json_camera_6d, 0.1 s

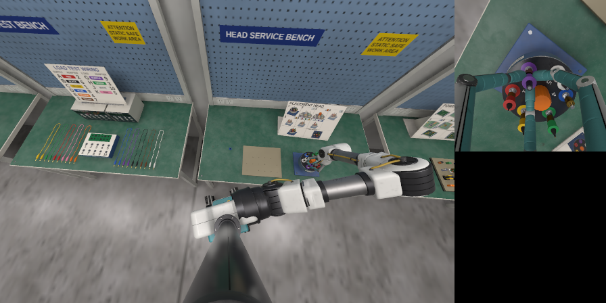R 595 95 1074, 0 34 94, -3 -94 34, 12, tips 0 -13 199, 9 5 200, -12 7 199. Base. Camera 1180, -1 -36 -93
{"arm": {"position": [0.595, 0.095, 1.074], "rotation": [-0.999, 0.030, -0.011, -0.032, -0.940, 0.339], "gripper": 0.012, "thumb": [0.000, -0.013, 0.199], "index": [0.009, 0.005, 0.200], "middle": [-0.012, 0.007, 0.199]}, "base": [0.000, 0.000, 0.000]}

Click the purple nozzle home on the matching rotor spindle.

{"arm": {"position": [0.595, 0.095, 1.077], "rotation": [-0.999, 0.030, -0.011, -0.032, -0.940, 0.339], "gripper": 0.000, "thumb": [0.000, 0.004, 0.192], "index": [-0.013, -0.007, 0.189], "middle": [0.011, -0.007, 0.188]}, "base": [0.000, 0.000, 0.000]}
